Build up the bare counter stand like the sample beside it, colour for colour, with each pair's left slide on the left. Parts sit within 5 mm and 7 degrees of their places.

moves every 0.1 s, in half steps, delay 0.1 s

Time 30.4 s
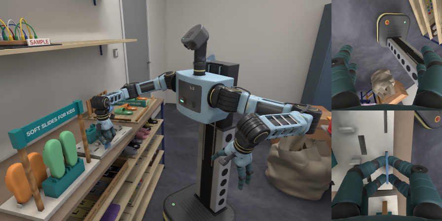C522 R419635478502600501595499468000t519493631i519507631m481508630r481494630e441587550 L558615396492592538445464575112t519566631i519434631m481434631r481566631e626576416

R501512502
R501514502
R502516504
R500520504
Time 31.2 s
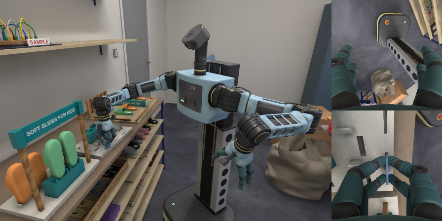C522 R419636478501600500595499468000t519493631i519508631m481508630r481494630e441588551 L558615396492592538445464575112t519566631i519434631m481434631r481566631e626575416

hold
hold
hold
hold
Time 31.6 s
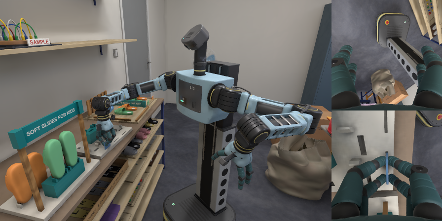C522 R419636478501600500595499468000t519493631i519507631m481508630r481494630e441587551 L558615396492592538445464575112t519566631i519434631m481434631r481566631e626575416

hold
R501504502502500499500
R501506502
R499504503
R500502504
R499502503
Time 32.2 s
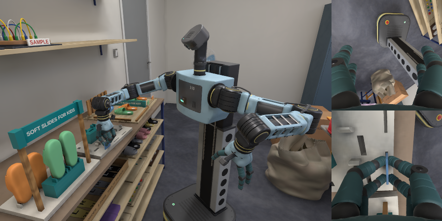C522 R419636478501600501595499468000t519493631i519507631m481508630r481494630e441587551 L558615396492592538445464575112t519566631i519434631m481434631r481566631e626575416

R501500502
R502500504
R504500503
R503498501
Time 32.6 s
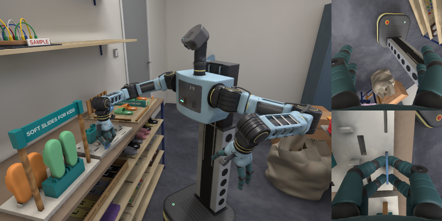C522 R419636478501600501595499468000t519493631i519508631m481508630r481494630e441587551 L558615396492592538445464575112t519566631i519434631m481434631r481566631e626576416

R500498500
R499500503
R499504503
R502506504
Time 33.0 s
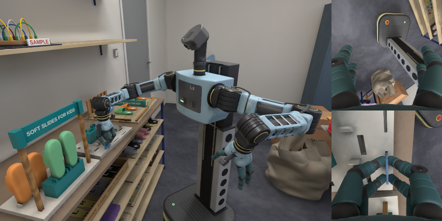C522 R419636478502600501595499468000t519493631i519507631m481508630r481494630e441587550 L558615396492592538445464575112t519566631i519434631m481434631r481566631e626576416

R502508504
R501508502
R498506501
R498504501
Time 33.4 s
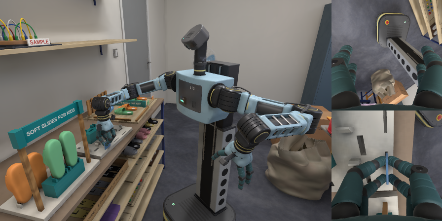C522 R419636478501600501595499468000t519493631i519508631m481508630r481494630e441587551 L558615396492592538445464575112t519566631i519434631m481434631r481566631e626575416

R496502502
hold
R496500502
R497500504
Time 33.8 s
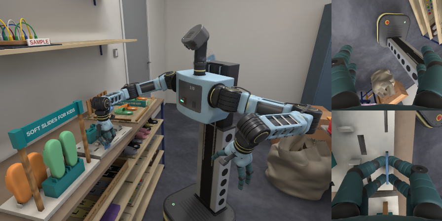C522 R419636478502600501595499468000t519493631i519507631m481508630r481494630e441587550 L558615396492592538445464575112t519566631i519434631m481434631r481566631e626575416

R498500505
R500498509
R502498508
R503502505
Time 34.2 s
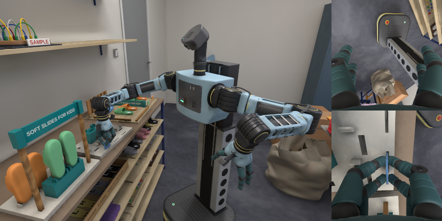C522 R419636478502600501595499468000t519493631i519507631m481508630r481494630e441587551 L558615396492592538445464575112t519566631i519434631m481434631r481566631e626576416

R502504504
R502506504
R501506502
R499508503
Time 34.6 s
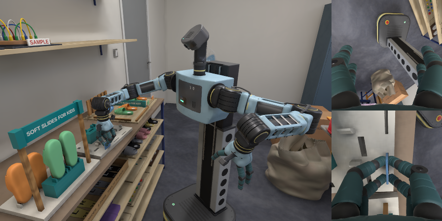C522 R419636479502600501595499468000t519493631i519507631m481508630r481494630e441588551 L558615396492592538445464575112t519566631i519434631m481434631r481566631e626576416

R499508503
R499508503502500499500
R501508502
R501512502504500498500
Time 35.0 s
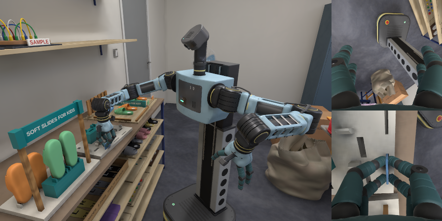C522 R419638478502600502595499468000t519493630i519507631m481508630r481494630e441588550 L558615396492592538445464575112t519566631i519434631m481434631r481566631e626575416

R499514503504500498500
R499514503505498497500
R500514504505498497500
R500516504507500496500
